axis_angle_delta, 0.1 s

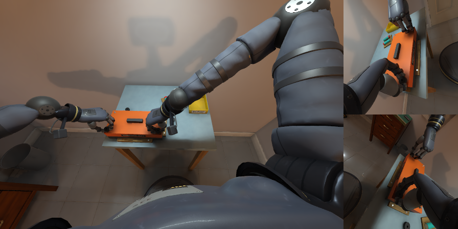R 376 -15 84, -3 -7 -100, 31 95 -8, 17, tips 15 31 124, 24 62 125, 5 63 125, -10 43 56, -22 42 51. L 442 220 85, -3 7 -100, -33 94 7, 17, tips 15 -30 124, 24 -62 125, 6 -62 126, -10 -42 57, -22 -41 51. Base. Head -14 55. Camera 120 -18 564, 56 -14 -82, -24 -97 0

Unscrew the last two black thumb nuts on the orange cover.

right position: -0.1 0.1 0.0; rotation: 0.00 0.02 1.00 6.9; gripper: 0.2; thumb: 0.1 2.0 -0.7; index: -0.2 -0.8 -0.2; middle: 0.0 -1.0 -0.4; ring: 0.0 0.0 0.0; little: 0.0 0.0 0.0
left position: -0.1 0.0 0.0; rotation: 0.07 -0.01 1.00 7.0; gripper: 0.2; thumb: 0.2 -1.8 -0.6; index: -0.2 0.9 -0.3; middle: 0.0 1.1 -0.4; ring: 0.0 -0.1 0.0; little: 0.0 -0.1 -0.1
base: 0.0 0.0 0.0
